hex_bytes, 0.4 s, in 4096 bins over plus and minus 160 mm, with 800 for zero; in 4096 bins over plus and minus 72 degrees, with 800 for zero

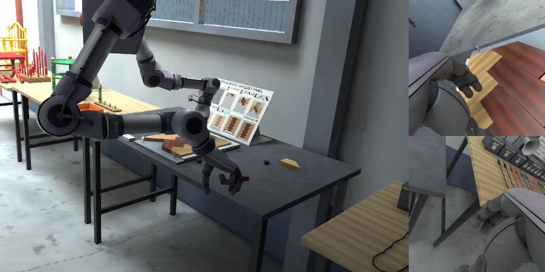R 78 468 978, 0 100 0, 98 0 22, 56, tips 15 11 124, 24 82 125, 5 82 125, -11 40 66, -27 38 59. L -3 538 1718, -2 100 -7, 24 8 97, 57, tips 15 -11 124, 24 -83 125, 5 -83 125, -11 -40 66, -27 -38 59. Base. Camera 613, 2 30 95, 100 -7 0

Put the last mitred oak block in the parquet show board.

8008008008008008006A0800800800800800800800800800800800800800800800800800800800800800678800800800800800800800800800800800800800800800AFE89172B
